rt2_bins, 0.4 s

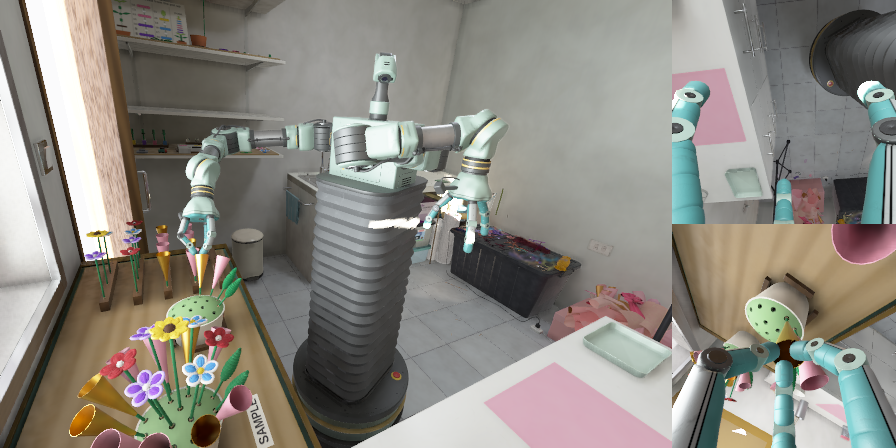R 608 -168 189, 37 44 -82, -88 44 -16, 12, tips 0 -13 144, 13 8 144, -11 7 145. L 253 400 326, 0 0 -100, 0 -100 0, 142, tips 0 82 147, 71 -41 147, -71 -41 147. Base. Camera 1004 574 591, -75 -55 -36, -61 79 8

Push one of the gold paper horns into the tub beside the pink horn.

0 122 120 142 128 128 128 230 128 128 128 128 128 128 128 128 128 128 128 128 128 128 128 0 128 128 128 128 128 128 128 128 128 128 128 128
